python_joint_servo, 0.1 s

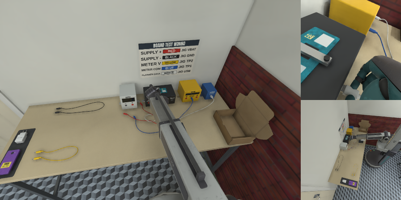R joints -14 79 194 -33 -69 112, 776 89 35, 28 17 -95, 15 -98 -13, 0, tips 17 35 104, 19 59 103, 7 33 70, -8 29 64, -17 31 56. Torso joints 688. Base. Head 0 46. Camera 33 171 849, 69 0 -72, 0 -100 0
arm.servo_j([-0.246, 1.371, 0.194, -0.581, -1.208, 1.947])
arm.gripper.move(0.000)
arm.move_thumb(0.017, 0.035, 0.104)
arm.move_index(0.019, 0.059, 0.103)
arm.move_middle(0.007, 0.033, 0.070)
arm.move_ring(-0.008, 0.029, 0.064)
arm.move_little(-0.017, 0.031, 0.056)
torso.move(0.688)
base.move(0.000, 0.000, 0.000)
head.move(0.000, 0.804)

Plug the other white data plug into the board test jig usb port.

arm.servo_j([-0.247, 1.371, 0.197, -0.581, -1.209, 1.944])
arm.move_thumb(0.021, 0.055, 0.090)
arm.move_index(0.024, 0.040, 0.089)
arm.move_little(-0.016, 0.031, 0.057)
head.move(-0.002, 0.804)
